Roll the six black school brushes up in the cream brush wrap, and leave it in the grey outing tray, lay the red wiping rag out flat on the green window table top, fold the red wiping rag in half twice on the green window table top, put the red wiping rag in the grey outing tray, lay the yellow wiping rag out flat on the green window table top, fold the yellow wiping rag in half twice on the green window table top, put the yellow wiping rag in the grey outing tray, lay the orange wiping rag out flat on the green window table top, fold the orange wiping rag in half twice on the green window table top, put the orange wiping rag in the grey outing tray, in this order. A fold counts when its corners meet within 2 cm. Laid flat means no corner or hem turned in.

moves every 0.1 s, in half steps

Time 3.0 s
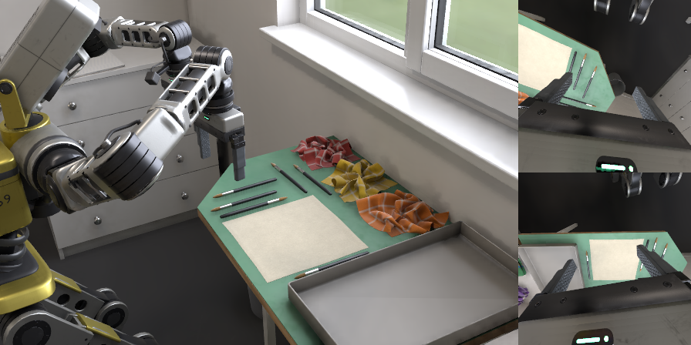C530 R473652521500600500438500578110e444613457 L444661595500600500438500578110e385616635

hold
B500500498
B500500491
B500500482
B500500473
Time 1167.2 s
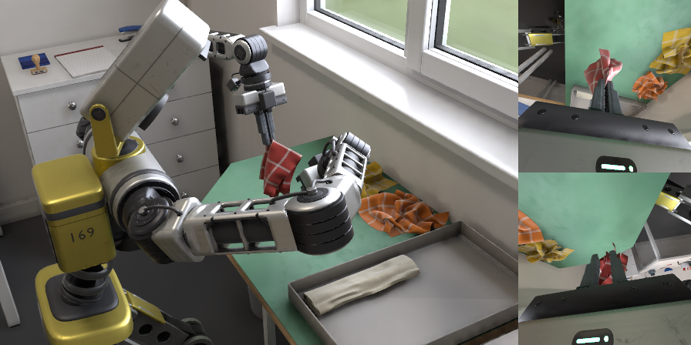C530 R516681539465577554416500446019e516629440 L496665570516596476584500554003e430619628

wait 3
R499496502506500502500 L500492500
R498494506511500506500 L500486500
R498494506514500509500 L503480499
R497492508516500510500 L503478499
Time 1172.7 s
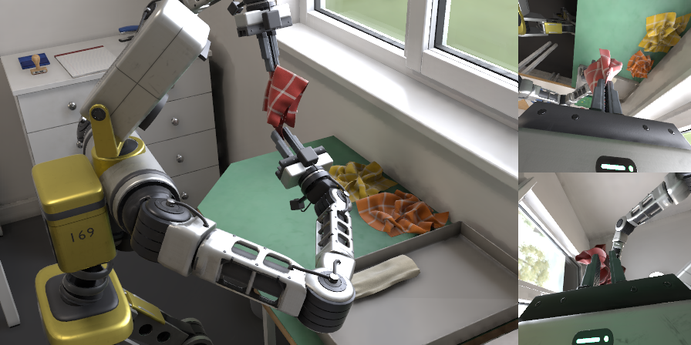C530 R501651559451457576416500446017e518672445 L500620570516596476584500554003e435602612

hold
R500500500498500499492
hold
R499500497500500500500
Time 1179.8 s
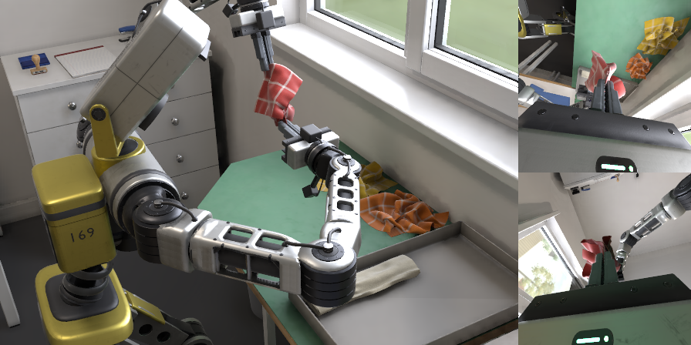C530 R504645555448492585414500448002e519650438 L497622576518594472585500553003e430606618

R507480492472502482500 L495514509498500499500
R510478491470502481500 L496516507496500499500
R510478491470502483500 L498518506
R507480492470504483500 L498518506497500497500
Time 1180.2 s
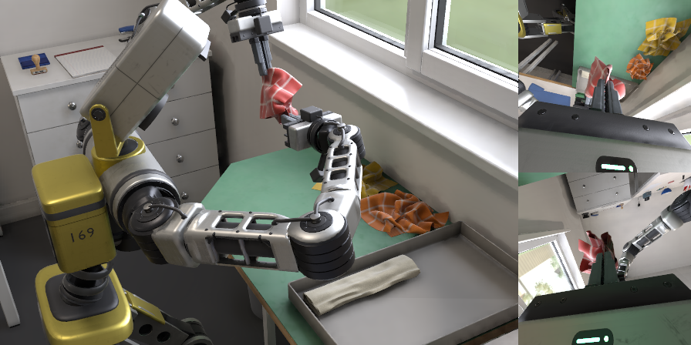C530 R506640554450517585414500450002e516635437 L496626578518594470585500553003e428608622

R509480492470504483500 L499518502e488506511
R507478492468502483500 L499518502497500497500e489506509
R510478491470502483500 L501520498
R510478491470502483500 L501520496496500499500
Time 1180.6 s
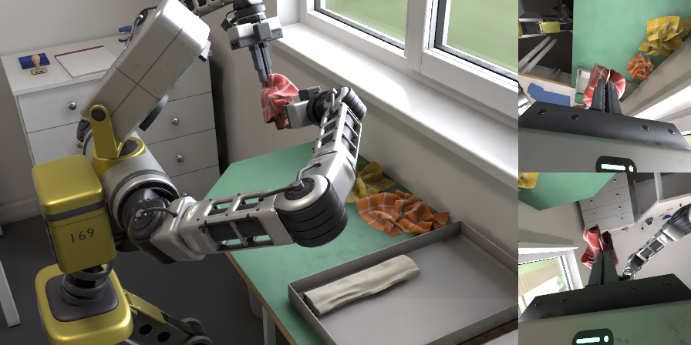C530 R507636552456541580413500451002e513622439 L496630578520593469585500553003e426610624

R510480491470504483500 L502520494
R507480492472504484500e477442524 L504518493496500499500
R506482494473502487500e478446526 L506518489
R506482494475502487500 L506516487499500497500
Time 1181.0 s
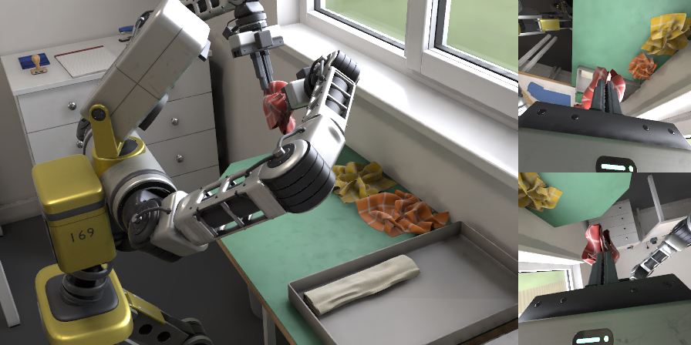C530 R509631550463562570412500453002e508610444 L496634577521592466585500553003e426612625

R506484494477502488500 L506516487499500497500
R504484493479502488500 L506514487496500499500
R506488494480502489500 L506512487
R506490494482502492500 L506510487499500497500
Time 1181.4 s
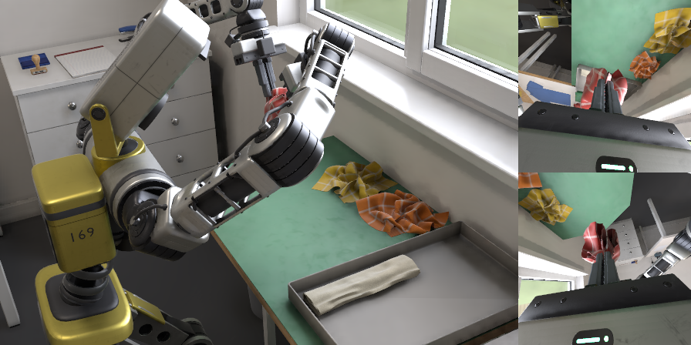C530 R511628548470575559411500455002e505603449 L498637574522591465585501553003e427613626

R504490495486500493500 L506508489
R503492499489500494500 L503506491
R503494499493500496500 L503506492498500499500
R501496498494500498500 L503504497498500499510
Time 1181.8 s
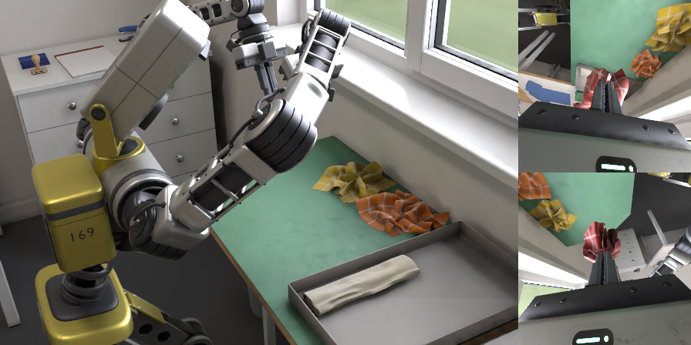C530 R511627548474581552411500455002e503600453 L499638572523591464585500553003e428614626

L500500500500500500507
R500500500 L499498502500500500512
L499496502
L499496504500500500518
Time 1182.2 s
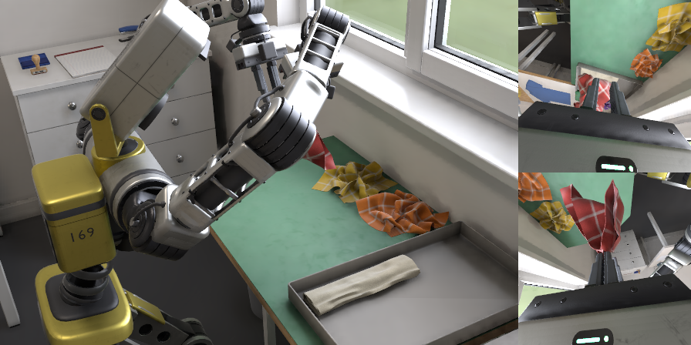C530 R511626547474582551411500455002e502599453 L499638572523591464585500553020e428614626

L499496504
L497496503500498500500
L494498506497494497500
L489498513494492494500
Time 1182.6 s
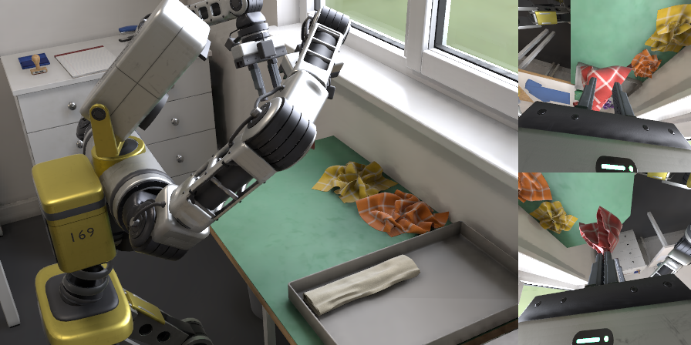C530 R511626547474582551411500455002e502599453 L498637573524590464584500555030e427614626

L485498518492490493500
L483500519490488492500
L480504521490488492500
L475508523492490491500e450518523
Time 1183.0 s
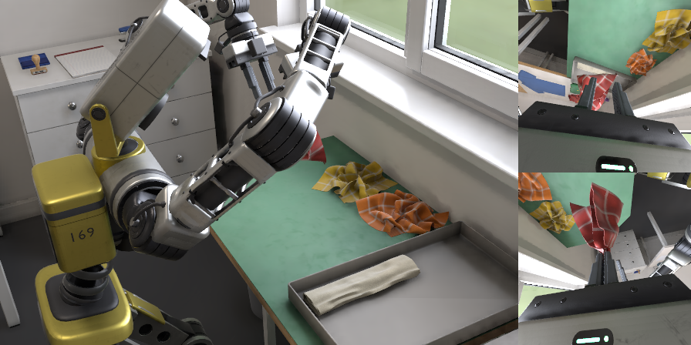C530 R511626547474582551411500455002e503599453 L495637577532586460579499562030e419618631

L473512523492490491500
L470516519492488493500
L470522519490488492500
L471524518491490490500
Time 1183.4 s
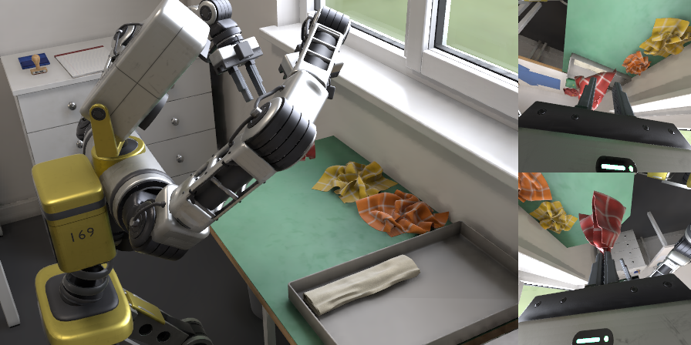C530 R511626547474582551411500455002e503599453 L488641581541581458573498568030e407624636

L470526515492490493500
L471528511492490493500
L473530510492488493500
L473530510492488493497
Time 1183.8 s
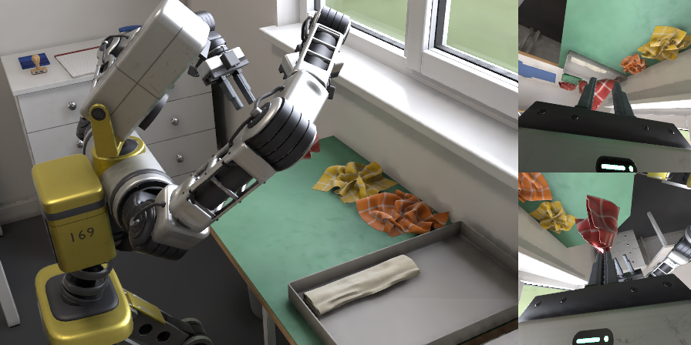C530 R511626548474582551411500455002e503599453 L482647584549576457567498574030e396631639

L476528509492490493500
L479528506492490491500
L482524504492490491500
L482522502490488492500
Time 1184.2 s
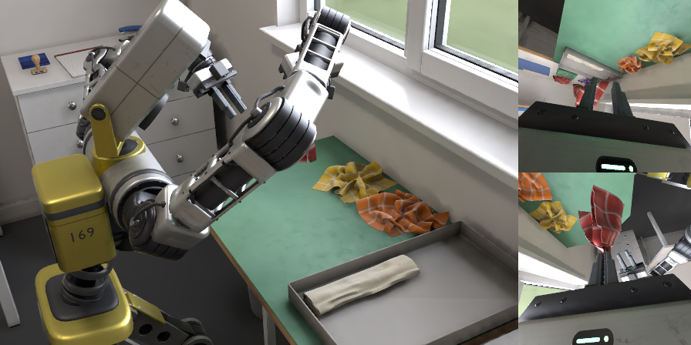C530 R511626548474582551411500455002e503599453 L478653585557570457561498579027e385639639

L486520504490488492500
L489516502492490493500
L493508502
L497504501498498499500
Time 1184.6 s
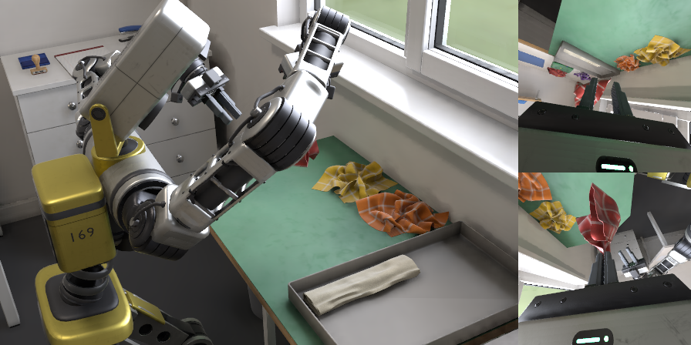C530 R511626548474582551411500455002e503599453 L475656586564565458555500583027e378644638

hold
L500500500
hold
hold
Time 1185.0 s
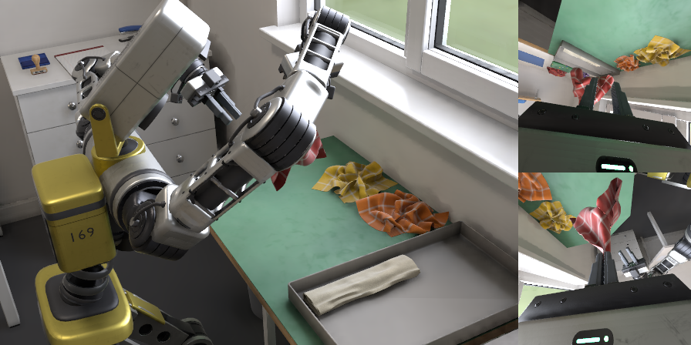C530 R511626548474582551411500455002e503599453 L475656586564564458555500583027e378644638

hold
hold
hold
hold
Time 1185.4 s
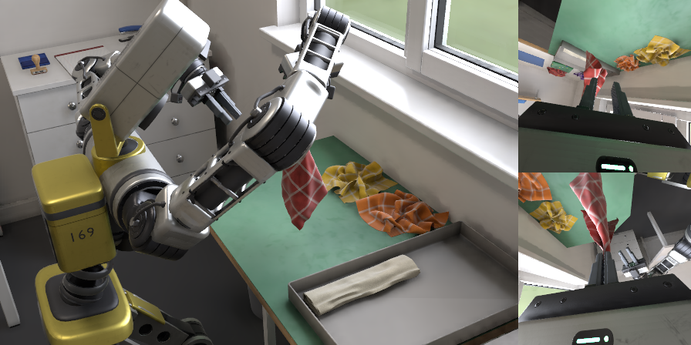C530 R511626548474582551411500455002e502599453 L475656586564564458555500583027e378644638

hold
hold
hold
hold
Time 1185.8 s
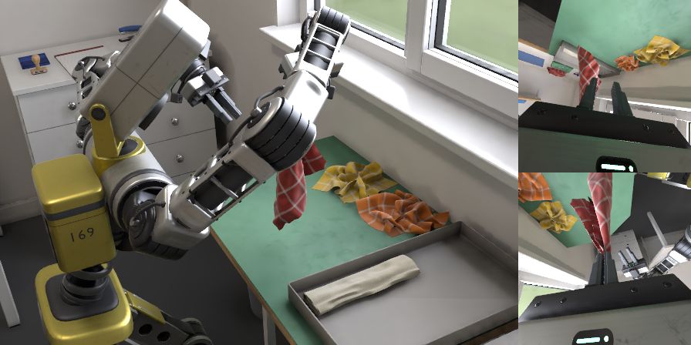C530 R511626548474582551411500455002e502599453 L475656586564564458555500583027e378644638

hold
hold
hold
hold
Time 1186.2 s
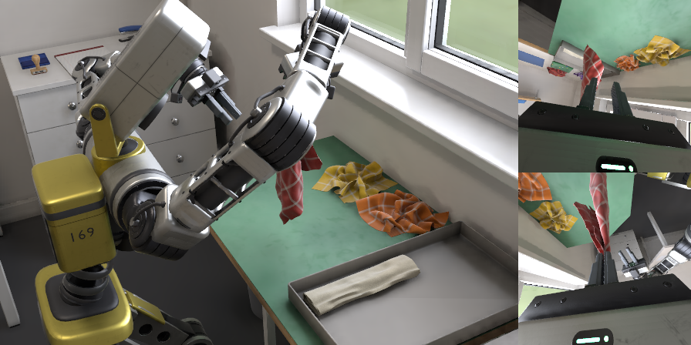C530 R511626548474582551411500455002e502599453 L475656586564564458555500583027e378644638

hold
hold
hold
hold
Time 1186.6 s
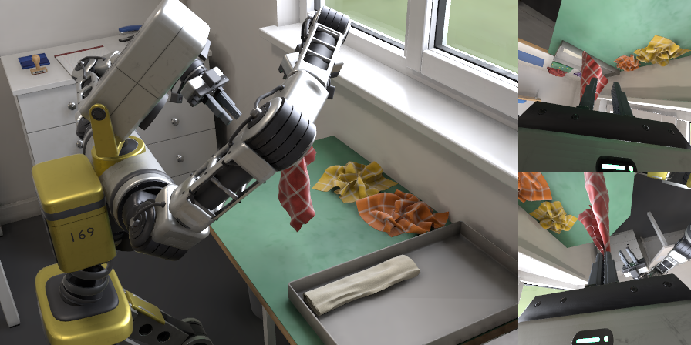C530 R511626548474582551411500455002e502599453 L475656586564564458555500583027e378644638

hold
hold
hold
hold
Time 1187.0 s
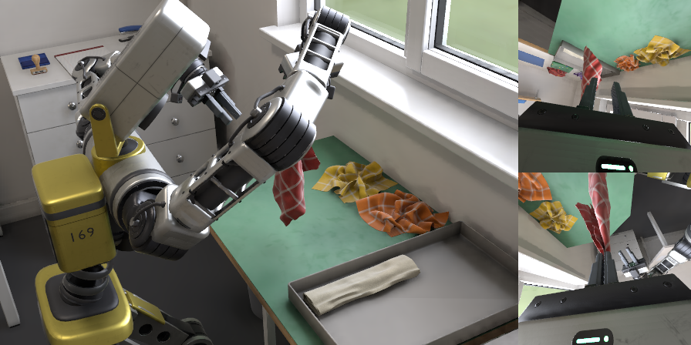C530 R511626548474582551411500455002e503599453 L475656586564564458555500583027e378644638

hold
hold
hold
hold
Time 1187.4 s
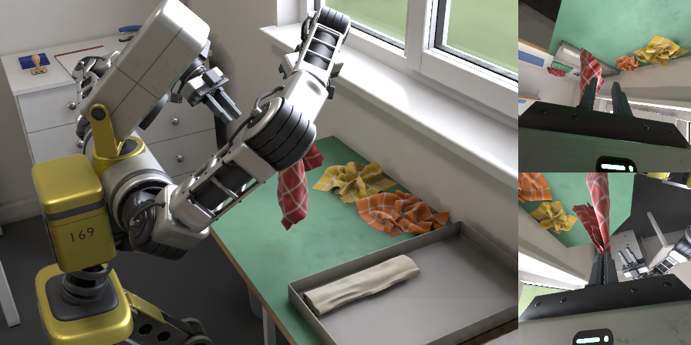C530 R511626548474582551411500455002e503599453 L475656586564564458555500583027e378644638

hold
hold
hold
hold
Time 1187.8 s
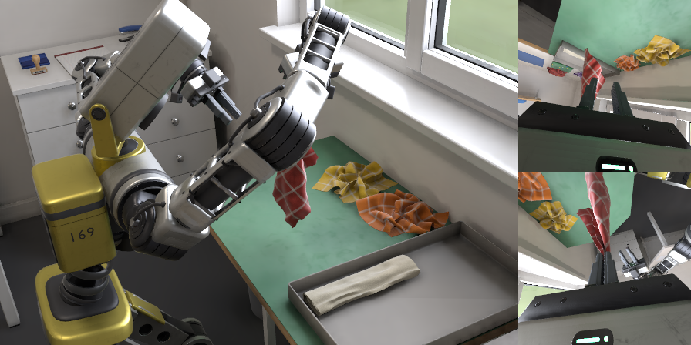C530 R511626548474582551411500455002e503599453 L475656586564564458555500583027e378644638

hold
hold
hold
hold
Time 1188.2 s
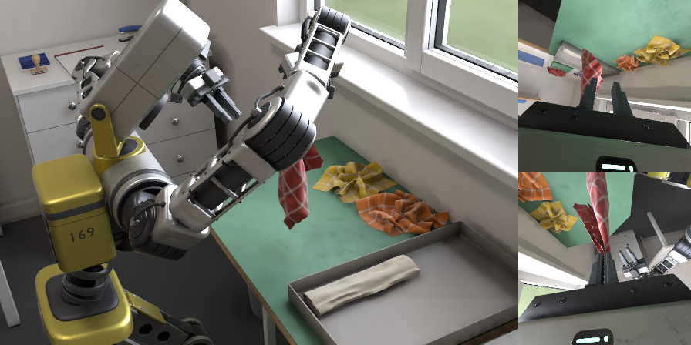C530 R511626548474582551411500455002e503599453 L475656586564564458555500583027e378644638

hold
hold
hold
hold
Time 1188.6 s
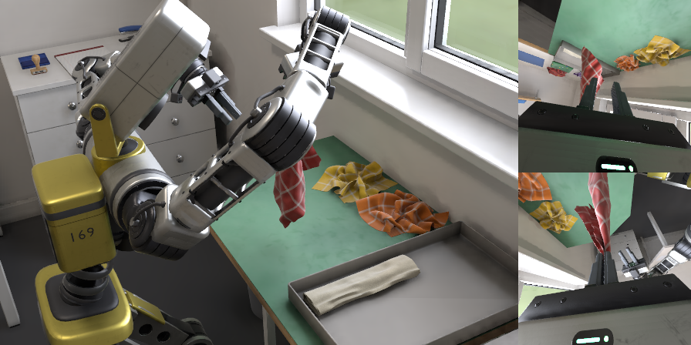C530 R511626548474582551411500455002e502599453 L475656586564564458555500583027e378644638

hold
hold
hold
hold
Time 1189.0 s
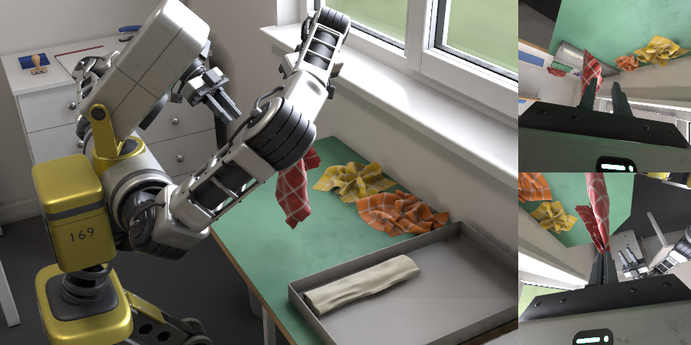C530 R511626548474582551411500455002e503599453 L475656586564564458555500583027e378644638

hold
hold
hold
hold
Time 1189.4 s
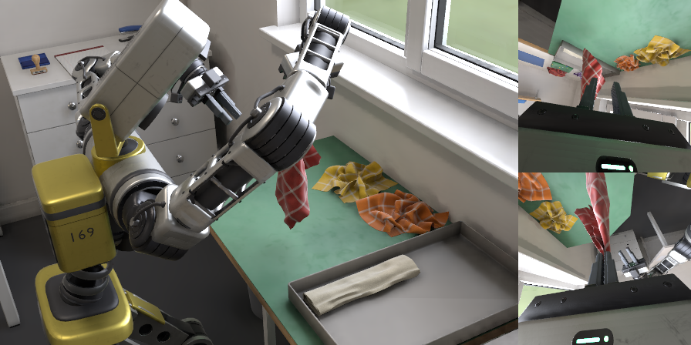C530 R511626548474582551411500455002e503599453 L475656586564564458555500583027e378644638

hold
hold
hold
hold
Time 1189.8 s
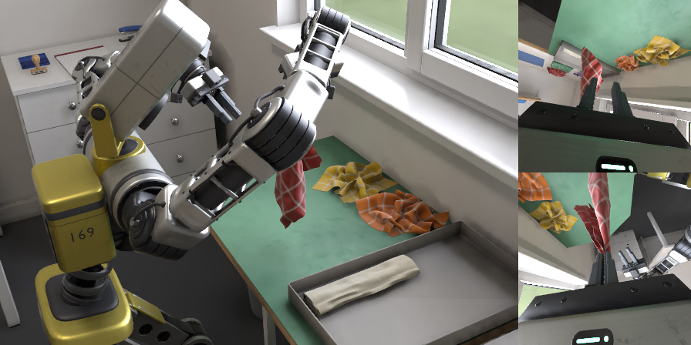C530 R511626548474582551411500455002e502599453 L475656586564564458555500583027e378644638

hold
hold
hold
hold
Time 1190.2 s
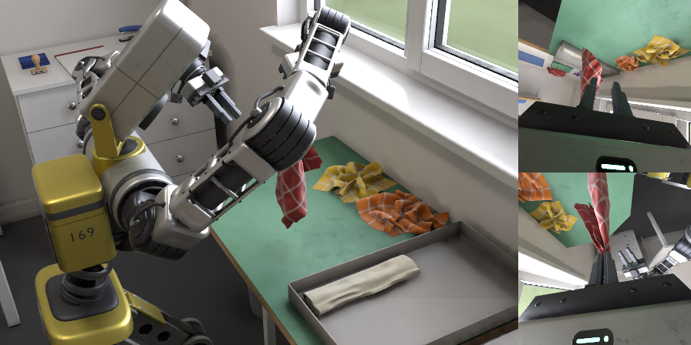C530 R511626548474582551411500455002e503599453 L475656586564564458555500583027e378644638

hold
hold
hold
hold
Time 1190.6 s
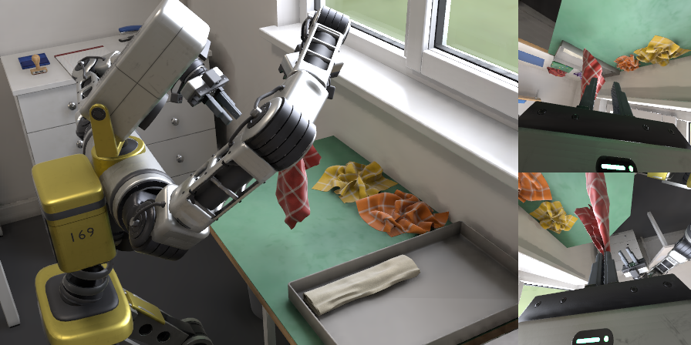C530 R511626548474582551411500455002e502599453 L475656586564564458555500583027e378644638

hold
hold
hold
hold
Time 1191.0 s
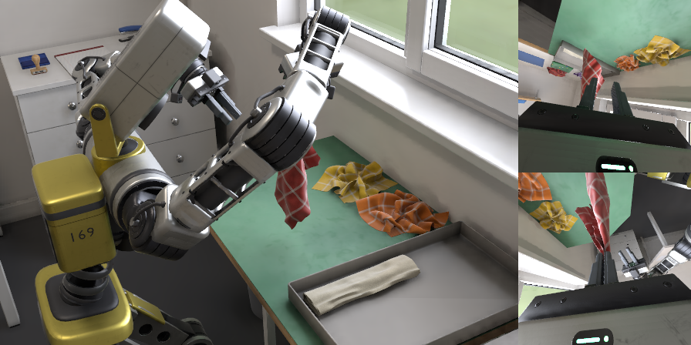C530 R511626548474582551411500455002e503599453 L475656586564564458555500583027e378644638

hold
hold
hold
hold
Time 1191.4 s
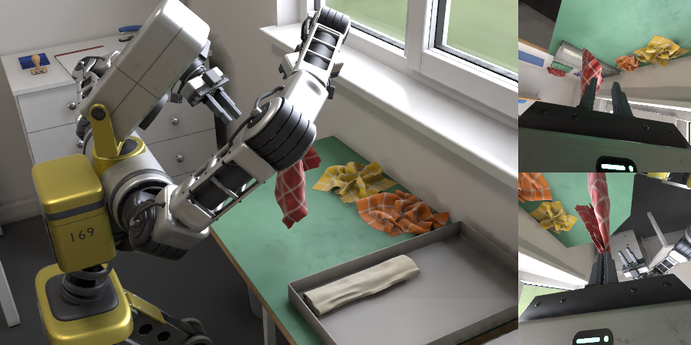C530 R511626548474582551411500455002e503599453 L475656586564564458555500583027e378644638

hold
hold
hold
hold
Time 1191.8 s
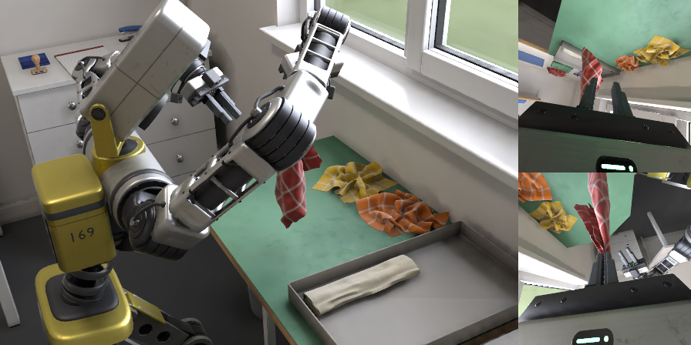C530 R511626548474582551411500455002e503599453 L475656586564564458555500583027e378644638

hold
hold
hold
hold
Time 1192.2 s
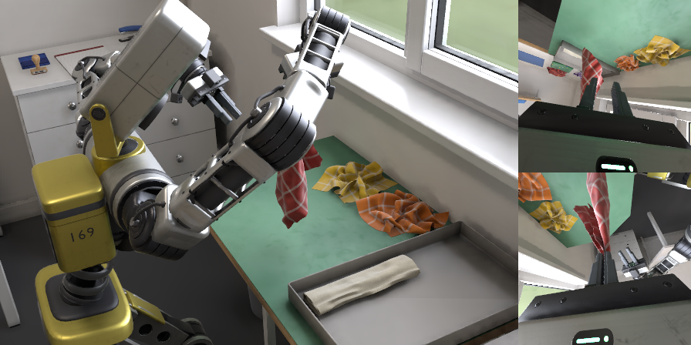C530 R511626548474582551411500455002e503599453 L475656586564564458555500583027e378644638

hold
hold
hold
hold
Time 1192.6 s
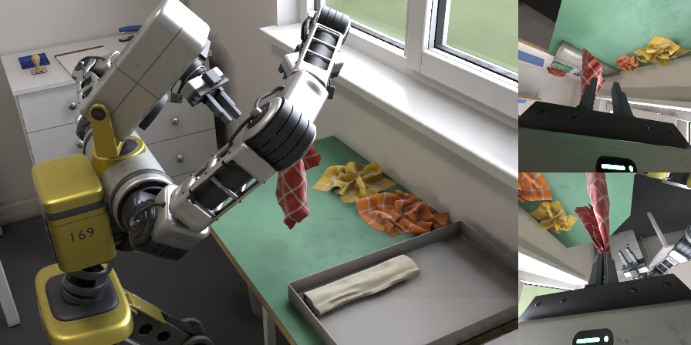C530 R511626548474582551411500455002e503599453 L475656586564564458555500583027e378644638

hold
hold
hold
hold
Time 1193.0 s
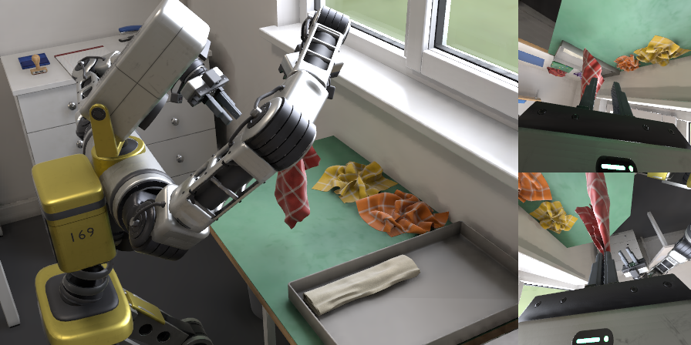C530 R511626548474582551411500455002e503599453 L475656586564564458555500583027e378644638

hold
hold
R498500499500496500500 L503502499498510499500
R495500496501492498500 L505504498496518499500
R495502496501488498500 L508504496496522499500
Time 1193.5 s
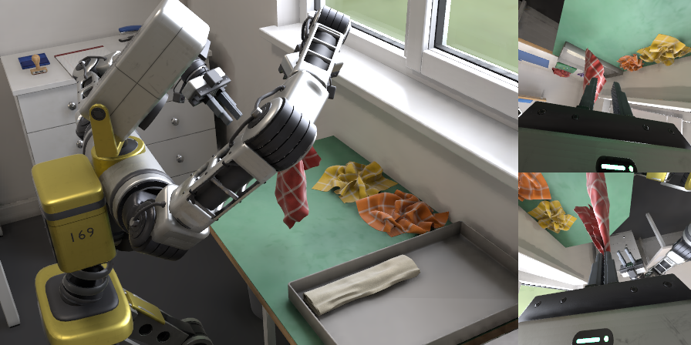C530 R511626547473582551412500453002e503600453 L476656586561564453561501580027e379644638

R493502496500488500500 L508504496497522497500
R493502496498486499500 L510506495496522499500
R491500495498484499500 L510506495496522499500
R491502495498482499500 L511504493496522499500
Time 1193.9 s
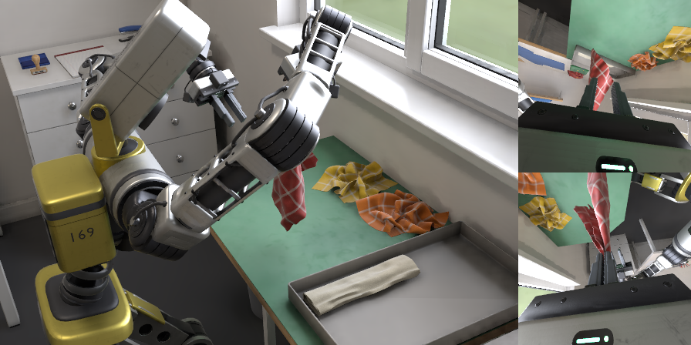C530 R509627546468582547417500444002e504601454 L478657585553561442573502568027e383643639

R491502495500482500500 L511504493496522499500
R489502494501480498500 L513506494496522499500
R488502492501478498500 L513508492496522499500e526490505
R488502492498478499500 L513508492496520499500
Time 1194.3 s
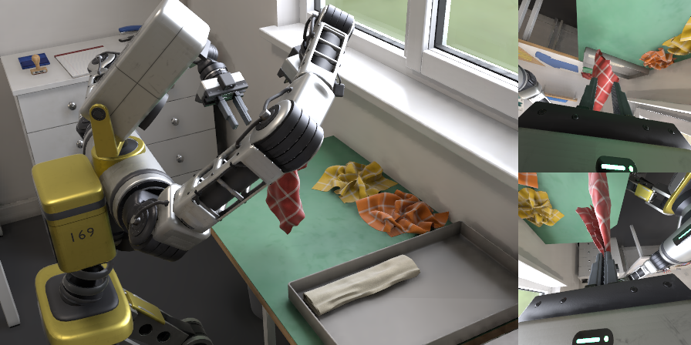C530 R507627545463583542427501432002e505602456 L480659583543559432583504556027e389642640

R488500492498478499500 L514506490496520499500
R488500492498476499500 L512506489496522499500
R488502492501476498500 L512506489496522499500
R487502494501476498500 L514506490496522499500
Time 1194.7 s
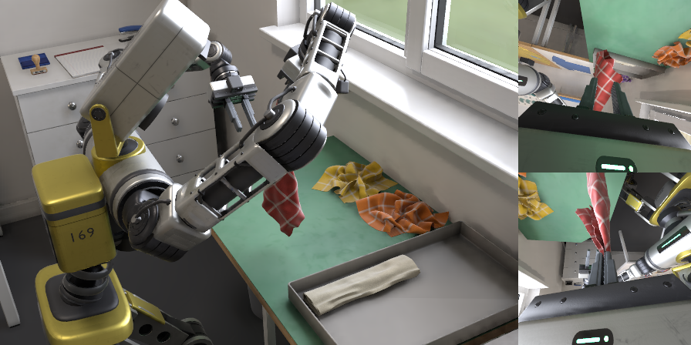C530 R505627543457583535439501420002e507603459 L483660581532557424591504542027e396641641

R486502491498474499500 L515508488496522499500
R488502492498474499500 L515508488496522499500
R488502492498476499500 L515506488496522499500
R488502492499476497500 L513506487496522499500
